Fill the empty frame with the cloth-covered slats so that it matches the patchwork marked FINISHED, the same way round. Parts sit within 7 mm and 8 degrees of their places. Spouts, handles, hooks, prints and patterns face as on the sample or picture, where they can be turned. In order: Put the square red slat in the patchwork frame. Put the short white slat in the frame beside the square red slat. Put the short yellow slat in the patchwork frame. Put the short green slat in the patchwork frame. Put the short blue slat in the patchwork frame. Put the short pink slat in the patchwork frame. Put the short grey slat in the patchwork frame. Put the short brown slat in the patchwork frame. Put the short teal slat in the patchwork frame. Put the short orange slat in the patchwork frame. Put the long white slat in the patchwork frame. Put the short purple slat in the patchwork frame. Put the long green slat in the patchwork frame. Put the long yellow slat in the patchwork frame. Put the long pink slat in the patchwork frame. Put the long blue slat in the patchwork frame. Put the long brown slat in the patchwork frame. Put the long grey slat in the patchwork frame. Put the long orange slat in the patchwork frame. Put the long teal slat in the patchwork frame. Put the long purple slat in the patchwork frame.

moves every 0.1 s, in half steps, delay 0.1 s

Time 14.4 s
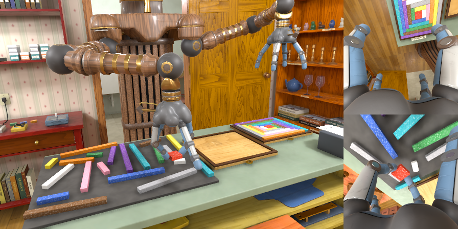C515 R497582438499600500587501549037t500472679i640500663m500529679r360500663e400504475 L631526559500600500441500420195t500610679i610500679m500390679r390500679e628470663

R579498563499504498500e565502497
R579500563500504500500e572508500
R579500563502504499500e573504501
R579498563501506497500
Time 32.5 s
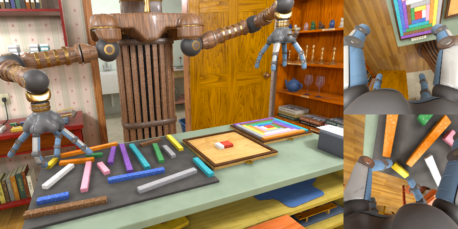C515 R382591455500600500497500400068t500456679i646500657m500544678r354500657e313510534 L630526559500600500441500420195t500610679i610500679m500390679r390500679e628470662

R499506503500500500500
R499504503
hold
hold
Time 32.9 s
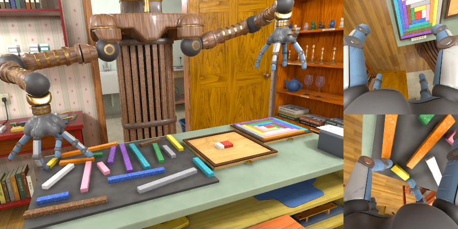C515 R382593456500600500497500400068t500456679i646500657m500544678r354500657e313511534 L630526559500600500441500420195t500610679i610500679m500390679r390500679e628470662

hold
Rt500505500m500496500
hold
Rt500505500
Rt500504500m500496500
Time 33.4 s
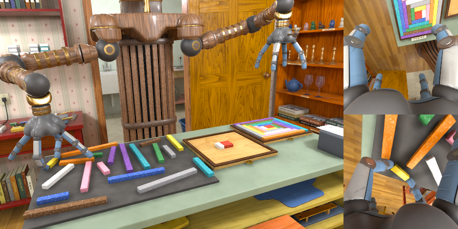C515 R382593456500600500497500400061t500460679i646500657m500541678r354500657e313511534 L630526559500600500441500420195t500610679i610500679m500390679r390500679e628470662

hold
Rt500502499i499500501m500498499r501500501
R500494500i495500504m500497499r504500504
R500488500t500503499i494500505m500496499r505500505
R499478503i493500506r507500506
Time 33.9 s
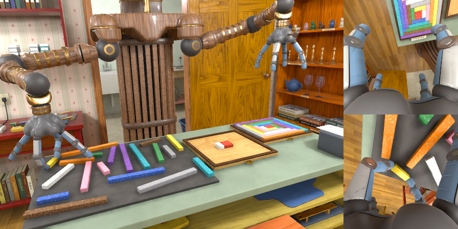C515 R382593455500600500497500400059t500462679i643500660m500540679r356500659e313511533 L630526559500600500441500420195t500610679i610500679m500390679r390500679e628470662

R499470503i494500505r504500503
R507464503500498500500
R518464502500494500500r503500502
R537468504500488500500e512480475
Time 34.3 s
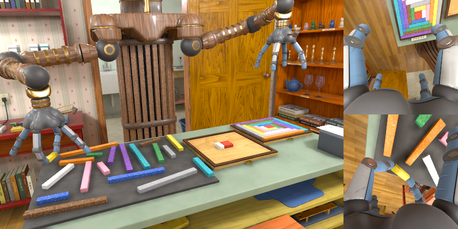C515 R383586456500600500498500400058t500462679i637500665m500540679r361500663e313508533 L630526559500600500441500420195t500610679i610500679m500390679r390500679e628470662

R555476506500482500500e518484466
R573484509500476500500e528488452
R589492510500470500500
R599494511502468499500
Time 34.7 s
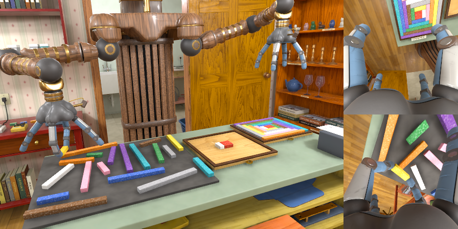C515 R396582457500600500514500401058t500462679i637500665m500540679r364500665e317504527 L630526559500600500441500420195t500610679i610500679m500390679r390500679e628470662

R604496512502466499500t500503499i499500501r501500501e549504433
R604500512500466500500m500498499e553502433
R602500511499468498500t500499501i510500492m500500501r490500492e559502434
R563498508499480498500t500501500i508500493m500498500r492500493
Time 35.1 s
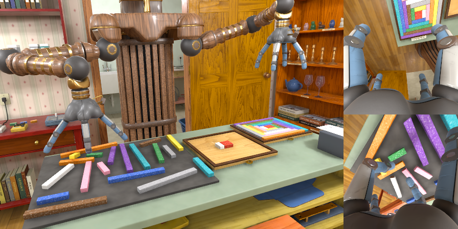C515 R419582459499600500538500408052t500465678i636500666m500536678r364500666e327505512 L630526559500600500441500420195t500610679i610500679m500390679r390500679e628470662

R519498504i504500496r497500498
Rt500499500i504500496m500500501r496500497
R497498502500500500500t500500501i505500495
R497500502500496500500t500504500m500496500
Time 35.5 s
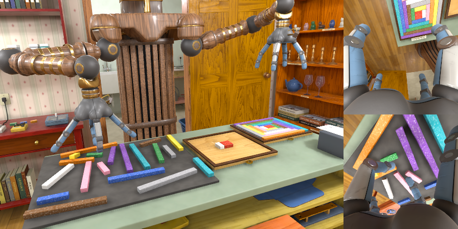C515 R425581460500600500544500410051t500465678i640500663m500536679r355500659e332504507 L630526559500600500441500420195t500610679i610500679m500390679r390500679e628470662

R492500503500494500500t500505500m500494500
R486500505500488500500t500505500
R480498506500478500500t500504500m500495500
R474498508500472500500t500501500m500498499
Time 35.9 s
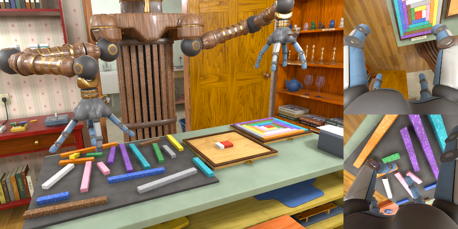C515 R423582460499600500551500414041t500470679i640500662m500531679r355500659e331504508 L631526559500600500441500420195t500610679i610500679m500390679r390500679e628470662

R471498507500466500500t500508496i504500497m500487494r501500500
R468500507500464500500t500502500i506500495m500497500r499500499
R467500508500464500500t500507497i503500497m500490496r499500499e480492523
R467500508500464500500t500513493i497500502m500481490r501500501e481488522 Le501498494
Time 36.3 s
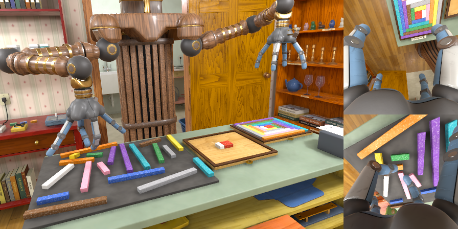C515 R417582461499600500571500430029t500475677i644500659m500523677r358500661e327504512 L630526559500600500441500420195t500610679i610500679m500390679r390500679e628470662

R468500510500464500500t500498501i502500498m500502501r496500496e480492523
R466500511500464500500t500493505m500511506e481498522 Le501506494
R467498508500464500500e483490521
R468504510500464500500i501500499r495500496
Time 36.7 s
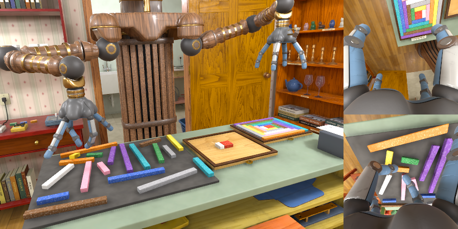C515 R410582463500600499588500452028t500475678i645500658m500523677r358500661e322502518 L630526559500600500441500420195t500610679i610500679m500390679r390500679e628469662

R470500508500464500500t500499500
R471504507500464500500
R474506508500464500500r499500499
R477506506500466500500
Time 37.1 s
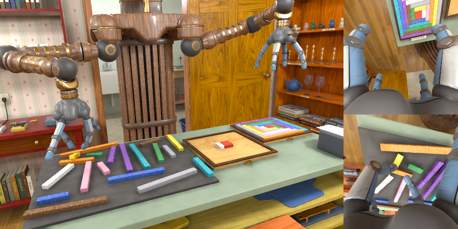C515 R404583464500600499598500479033t500474679i646500658m500526679r354500657e319501524 L630526559500600500441500420195t500610679i610500679m500390679r390500679e628470662

R482506505500470500500
R486506505500476500500
R489506505500482500500
R493504504500488500500e502496499
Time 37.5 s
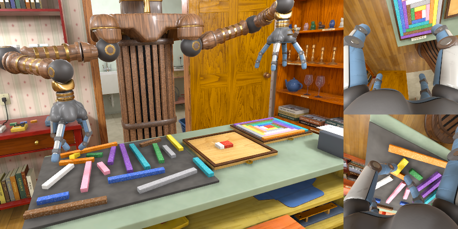C515 R400584465501600500600499500033t500474679i646500658m500526679r354500658e316502527 L630526559500600500441500420195t500610679i610500679m500390679r390500679e628470662

R495502503500494500500
hold
hold
hold
R499506503
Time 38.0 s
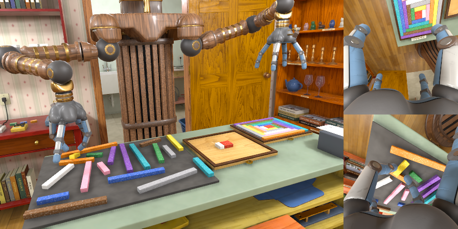C515 R399585465500600500600500504033t500474679i646500658m500526679r354500658e316501528 L630526559500600500441500420195t500610679i610500679m500390679r390500679e628470662

R499516503
R499522503
R499522503
R499520503499500503500
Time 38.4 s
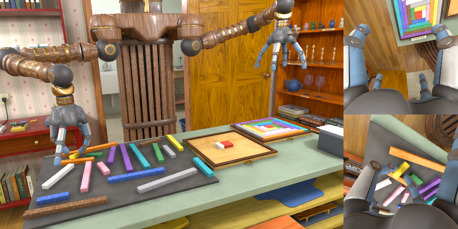C515 R399588466501600500600499504033t500474679i646500658m500526679r354500658e316503528 L630526559500600500441500420195t500610679i610500679m500390679r390500679e628470662

R499514503
R500508500
R498504501
hold
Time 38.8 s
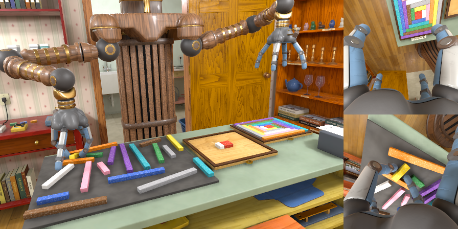C515 R399591466499600500600501504033t500474679i646500658m500526679r354500658e317505527 L630526559500600500441500420195t500610679i610500679m500390679r390500679e628470662

hold
hold
Rt500506500m500494500
Rt500511500m500490500
Rt500503499i498500502m500495498r502500502
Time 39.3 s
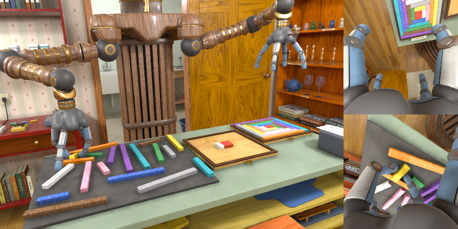C515 R399592466499600500600501504027t500477679i646500658m500524679r354500658e317505527 L630526559500600500441500420195t500610679i610500679m500390679r390500679e628470662

Rt500501500i501500500m500498500r500500499
Rt500502499m500498499
Rt500505499i497500502m500494498r502500501
R498496501i495500505r502500502
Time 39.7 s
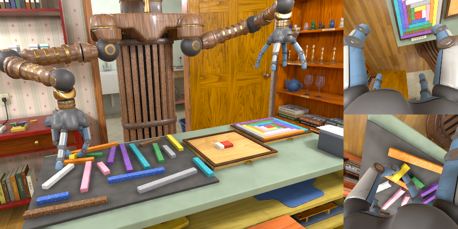C515 R399592466499600500600501504018t500481679i646500658m500519679r358500661e317505527 L630526559500600500441500420195t500610679i610500679m500390679r390500679e628470662

R498488501i495500504r501500501
R499478503i497500502r501500501
R501470502i497500502m500496498
R507464500500502500500t500504498i495500504r502500501e505478489
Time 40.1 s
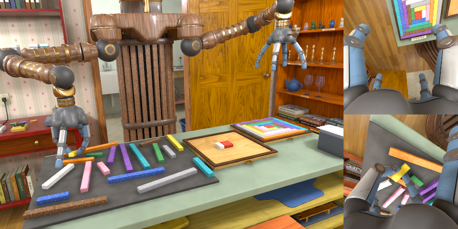C515 R399588466499600500600501504017t500482679i638500664m500518678r361500664e316504527 L630526559500600500441500420195t500610679i610500679m500390679r390500679e628470662

R518464502502504499500i494500504e507478486
R534468501500508500500e517482472
R553478500500512500500r505500503
R573488501500516500500i498500501r506500504
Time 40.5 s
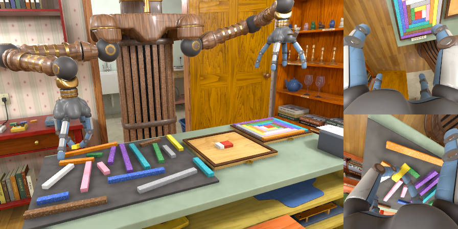C515 R405582466499600500600501500017t500482679i632500668m500518678r363500665e318499524 L630526559500600500441500420195t500610679i610500679m500390679r390500679e628470662

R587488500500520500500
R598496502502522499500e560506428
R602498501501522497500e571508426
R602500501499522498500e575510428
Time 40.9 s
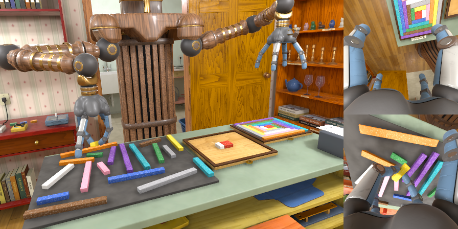C515 R425580465499600501599501484017t500482679i630500669m500518678r369500669e329500511 L631526559500600500441500420195t500610679i610500679m500390679r390500679e628470662

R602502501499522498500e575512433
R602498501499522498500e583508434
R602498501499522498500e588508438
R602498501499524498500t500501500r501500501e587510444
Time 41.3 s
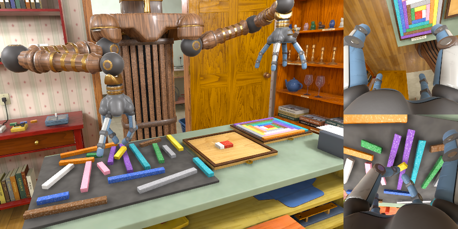C515 R448580465499600500594501467011t500485677i630500669m500516677r369500669e346502496 L631526559500600500441500420195t500610679i610500679m500390679r390500679e628470662

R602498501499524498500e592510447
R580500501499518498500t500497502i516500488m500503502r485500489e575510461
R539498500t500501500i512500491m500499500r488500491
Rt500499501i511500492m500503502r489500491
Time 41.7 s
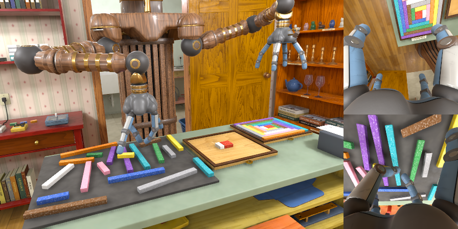C515 R468580465499600500588501453012t500484678i639500663m500516677r361500664e364503485 L631526559500600500441500420195t500610679i610500679m500390679r390500679e628469663

Rt500501500i504500496m500501500
R496498501500500500500t500501499i501500499m500499499r499500499
R496500498500498500500t500493500i501500500m500507500r499500500
R491500497500492500500t500479501i501500499m500521502r499500499
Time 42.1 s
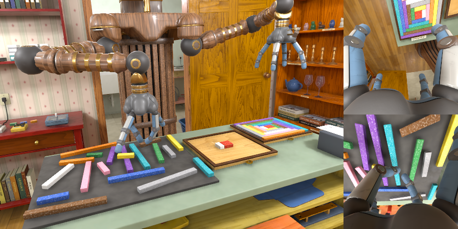C515 R467580465499600500588501453011t500485678i644500659m500516677r355500659e365503484 L630526559500600500441500420195t500610679i610500679m500390679r390500679e628469663

R482500495500488500500t500472501i501500499m500528502r499500499
R474500491500484500500t500478500i501500499m500523501r499500499
R468502488500478500500m500513500r496500496
R464504486500474500500r496500496
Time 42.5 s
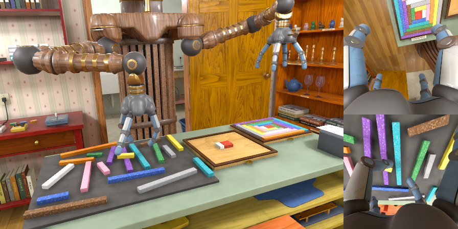C515 R464580463499600500593501463067t500456679i645500658m500543679r356500660e363503485 L631526559500600500441500420195t500610679i610500679m500390679r390500679e628469663

R464504486499474498500r497500497
R465504487499474498500r496500497e477498513
R469504490500474500500e482494510
R472506490500476500500r498500498e488498508
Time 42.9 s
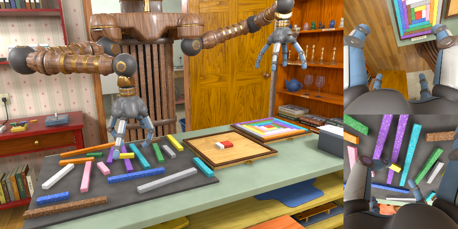C515 R456582460500600500598500483073t500454679i645500658m500546679r355500658e357503489 L631526559500600500441500420195t500610679i610500679m500390679r390500679e628469663

R476506490500478500500
R480506492500480500500
R483506497500484500500
R489502498500490500500
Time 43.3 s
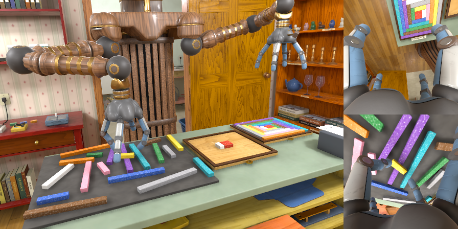C515 R452583458500600500600500499073t500454679i645500658m500546679r354500657e353503491 L631526559500600500441500420195t500610679i610500679m500390679r390500679e628469663

R492500498500494500500
R494500499500496500500
hold
hold
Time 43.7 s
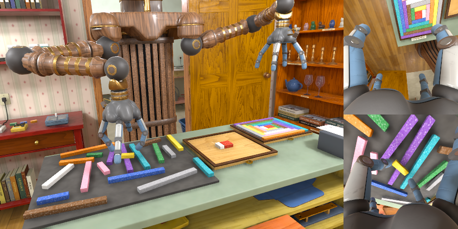C515 R451584457500600500600500504073t500454679i645500658m500546679r354500657e352503491 L631526559500600500441500420195t500610679i610500679m500390679r390500679e628469663

R498500504
R497508502499502498500
R497514502499504498500
R497518502500504500500
R498520501
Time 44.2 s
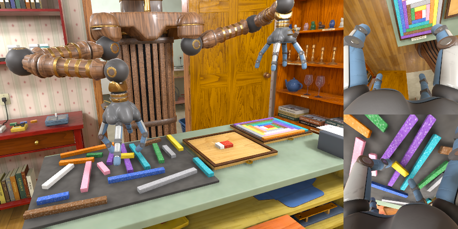C515 R450586458500600500600500502073t500454679i646500658m500546679r354500657e352505492 L631526559500600500441500420195t500610679i610500679m500390679r390500679e628469663

R498518501
R499514503
R498508501
R498504501
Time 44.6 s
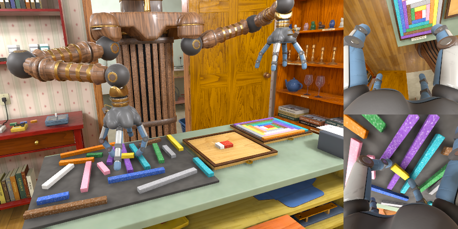C515 R451590458500600500600500502073t500454679i646500658m500546679r354500657e352507492 L631526559500600500441500420195t500610679i610500679m500390679r390500679e628469663

hold
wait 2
Rt500505500m500494500
Rt500510500m500490500
Rt500503499i498500502m500495498r502500502
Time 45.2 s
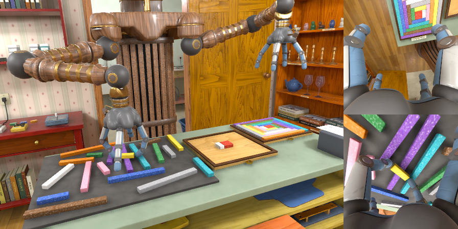C515 R451590458500600500600500502070t500455679i646500658m500545679r354500657e352508492 L631526559500600500441500420195t500610679i610500679m500390679r390500679e628469663

R497498502t500501500i501500500m500499500r501500500
Rt500502499m500497499r501500501
R498498501t500506499i495500504m500493499r505500504
Rt500505499i493500506r508500506
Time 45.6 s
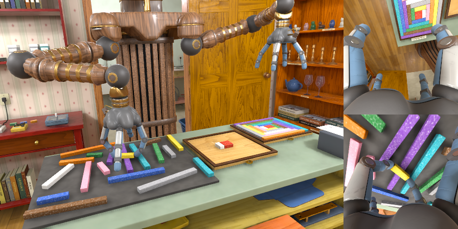C515 R450590458500600500600500502060t500460678i646500657m500540678r355500658e352508492 L631526559500600500441500420195t500610679i610500679m500390679r390500679e628469663

Ri492500506r508500506
R498494501i492500506m500494498r508500506
R497488502i492500506r507500505e501488497
R497480502i492500505r507500505
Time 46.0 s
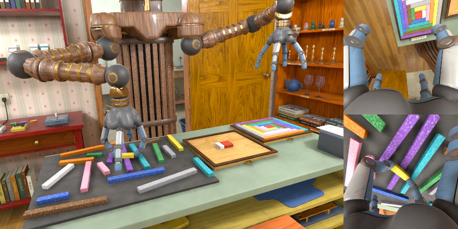C515 R451589457500600500600500502058t500461679i637500665m500539679r364500665e352507492 L631526559500600500441500420195t500610679i610500679m500390679r390500679e628469663

R497470502i493500505r507500504
R506470501
R517478503
R536484507500498500500
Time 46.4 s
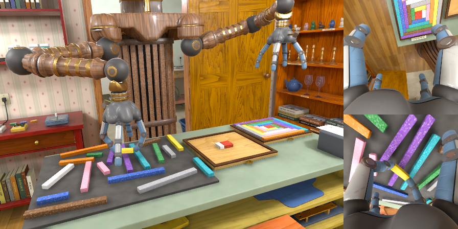C515 R451584458500600500600500502058t500461679i629500671m500539679r372500671e352504491 L631526559500600500441500420195t500610679i610500679m500390679r390500679e628470663

R554488509500494500500
R573494511500492500500e566498465
R588496513500492500500e580494461
R599496515499490498500e590502461
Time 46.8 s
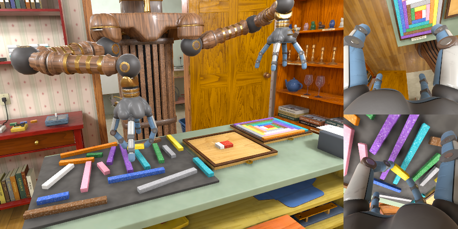C515 R463582459500600500600500505058t500461679i628500671m500539679r373500671e362503486 L631526559500600500441500420195t500610679i610500679m500390679r390500679e628469663

R603498517499490498500e596504464
R605498516499490498500
R606498518499490498500
R606498518499490498500e608506478
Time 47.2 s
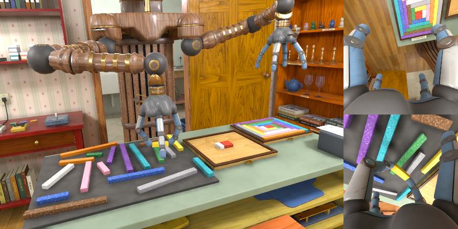C515 R486582462500600500599500513058t500461679i628500671m500539679r373500671e383503478 L631526559500600500441500420195t500610679i610500679m500390679r390500679e628469663

R605498516499490498500e607502483
R605498516499490498500e606500489
R605500516499490498500e608506495
R603502517499490498500e607508501
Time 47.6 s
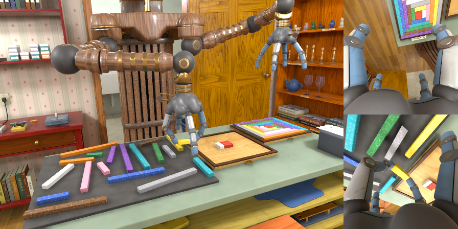C515 R510581466500600500598500520058t500461679i628500671m500539679r373500671e406503474 L631526559500600500441500420195t500610679i610500679m500390679r390500679e628469663

R600504517499490498500e603504506
R592506515499490498500e596506510
R581508513499490498500e584512513
R568510512499492498500e575510515
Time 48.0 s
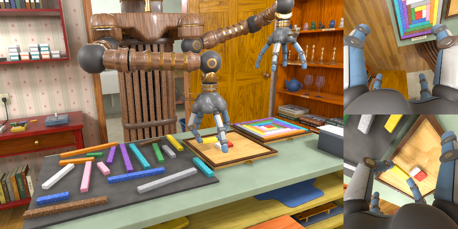C515 R532583469499600500596501528058t500461679i628500671m500539679r373500671e428504475 L631526559500600500441500420195t500610679i610500679m500390679r390500679e628469663

R557512510498492497500e562506514
R545508506498492497500e549506513
R532508505499494498500
R521506505
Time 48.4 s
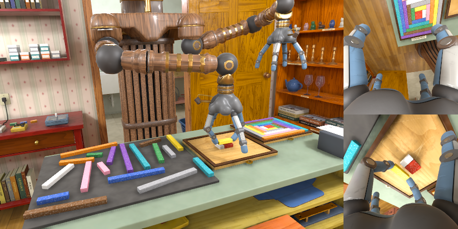C515 R546585471500600500594500534058t500461679i628500671m500539679r373500671e442505478 L631526559500600500441500420195t500610679i610500679m500390679r390500679e628469663

R511504505499498498500
R504500502
hold
hold
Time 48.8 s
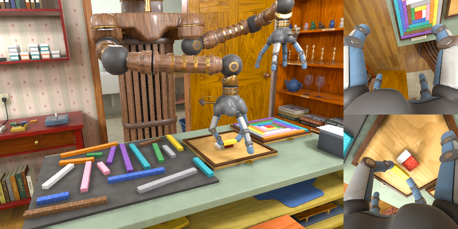C515 R550587472500600500593500536058t500461679i628500671m500539679r373500671e445507479 L631526559500600500441500420195t500610679i610500679m500390679r390500679e628469663

hold
hold
hold
R496496501
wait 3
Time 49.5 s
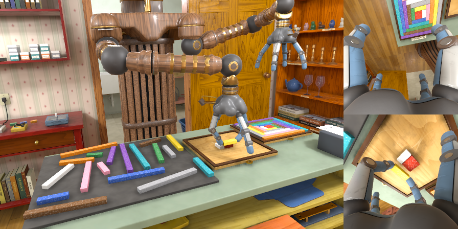C515 R549586472500600500594500535058t500461679i628500671m500539679r373500671e445506479 L631526559500600500441500420195t500610679i610500679m500390679r390500679e628469663

R498508501
R499516503500502500500
R499520503
R498520501
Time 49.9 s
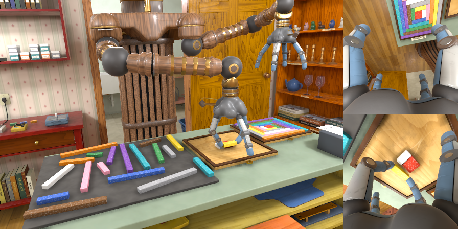C515 R550589472500600500594500535058t500461679i628500671m500539679r373500671e445508479 L631526559500600500441500420195t500610679i610500679m500390679r390500679e628469663

R498516504
R496510505
R496504505
R496500505
